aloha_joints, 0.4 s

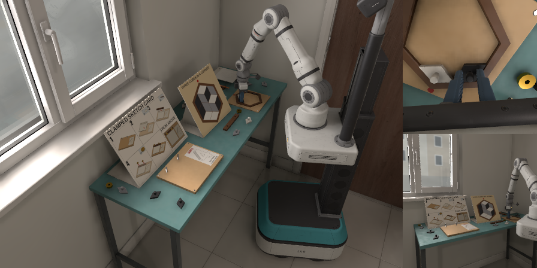R joints 44 41 115 0 24 -54, 404 -327 32, 0 0 -100, -18 98 1, 21. Torso joints 481. Base. Camera 413 1506 1231, 10 -77 -63, -99 -12 -1
[0.761, 0.715, 2.011, 0.006, 0.421, -0.946, 0.19, 0.481, 0.000, 0.000, 0.000]

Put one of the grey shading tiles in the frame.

[0.781, 0.653, 1.995, 0.006, 0.497, -0.939, 0.19, 0.481, 0.000, 0.000, 0.000]
